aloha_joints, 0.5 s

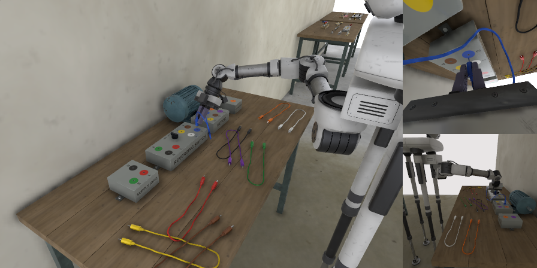R joints 72 103 -100 91 -42 64 110, 768 -126 98, 15 57 -81, -97 25 0, 12. Torso joints 599. Base. Camera 232 741 646, 44 -73 -52, -86 -52 0
[1.250, 1.799, -1.752, 1.581, -0.738, 1.110, 1.912, 0.11, 0.599, 0.000, 0.000, 0.000]

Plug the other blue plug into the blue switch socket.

[1.243, 1.772, -1.775, 1.578, -0.753, 1.090, 1.899, 0.00, 0.599, 0.000, 0.000, 0.000]
